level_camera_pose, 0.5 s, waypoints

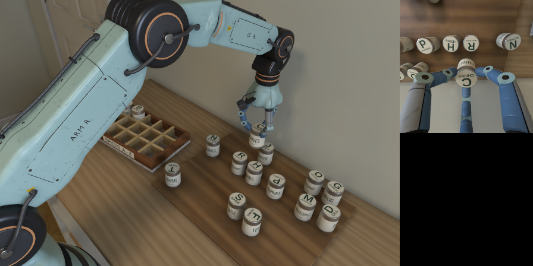R 176 517 684, 1 100 0, -21 0 98, 38, tips 0 -27 146, 24 14 146, -22 13 146. Base. Camera 678, 1 62 79, 100 -1 0
R544629421501600500479500598038t500500500i500500500m500500500 B500500500

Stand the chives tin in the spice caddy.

R499629445501600501471499596023t500516493i479488490m519489490
